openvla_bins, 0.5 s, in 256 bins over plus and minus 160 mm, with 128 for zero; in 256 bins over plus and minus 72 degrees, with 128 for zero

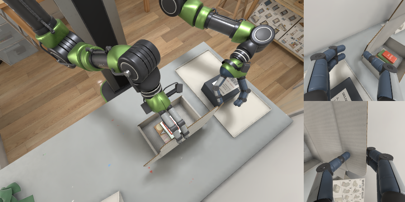R 77 97 441, 53 84 11, 20 0 -98, 22, tips 0 -19 145, 12 20 147, -12 20 147. L 286 0 564, -8 99 11, -99 -9 10, 43, tips 0 30 146, 12 -30 147, -12 -29 147. Base. Camera 1497, -6 -38 -92

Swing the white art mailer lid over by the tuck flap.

120 120 139 115 137 125 0 128 147 119 128 109 121 128 110 121 128 128 128 128 128 128 85 128 128 128 128 128 128 128 128 128 128 128 128
